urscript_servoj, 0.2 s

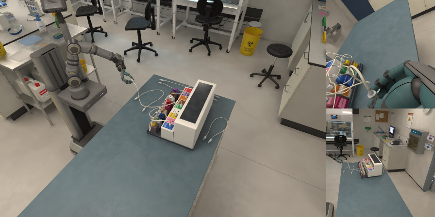R joints -53 10 -3 116 111 -66 39, 464 194 1051, 94 13 -31, -1 -91 -42, 8, tips 13 29 104, 21 49 105, 6 49 105. Torso joints 526. Base. Camera 1246 -724 1977, -34 60 -72, 88 48 -1
servoj([-0.9317, 0.1786, -0.0603, 2.0230, 1.9382, -1.1438, 0.6845])
rq_move(231)
set_thumb([0.013, 0.029, 0.104])
set_index([0.021, 0.049, 0.105])
set_middle([0.006, 0.049, 0.105])
set_torso([0.526])
set_base([0.000, 0.000, 0.0000])

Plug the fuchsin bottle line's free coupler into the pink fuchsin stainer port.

servoj([-0.9323, 0.1790, -0.0605, 2.0240, 1.9373, -1.1439, 0.6863])
rq_move(255)
set_thumb([0.015, 0.043, 0.099])
set_index([0.019, 0.041, 0.103])
set_middle([0.005, 0.043, 0.102])
